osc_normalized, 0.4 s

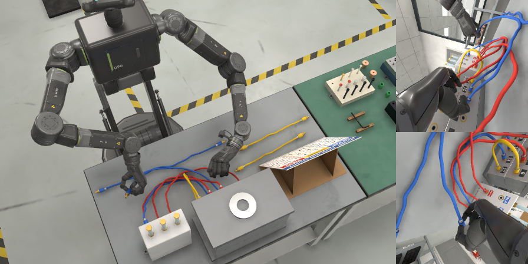R 516 -189 109, 32 -75 -57, 61 63 -48, 4, tips 18 33 106, 18 59 108, 7 45 62, -10 43 56, -22 42 50. L 597 169 90, 71 -40 -58, -1 82 -57, 13, tips 17 -28 107, 17 -67 108, 6 -43 74, -10 -40 66, -21 -39 60. Base. Camera 1213 -183 1745, -45 19 -87, 41 91 -1

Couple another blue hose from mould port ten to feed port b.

[0.265, 0.289, 0.218, -0.077, 0.064, 0.428, 1.00, 0.006, 0.026, -0.013, 0.007, -0.018, -0.019, 0.000, 0.000, 0.000, 0.000, 0.000, 0.000, 0.000, 0.000, 0.000, 0.000, 0.002, 0.000, 0.000, 0.000, 0.000, 0.74, 0.000, 0.000, 0.000, 0.000, 0.000, 0.000, 0.000, 0.000, 0.000, 0.000, 0.000, 0.000, 0.000, 0.000, 0.000, 0.000, 0.000, 0.000]
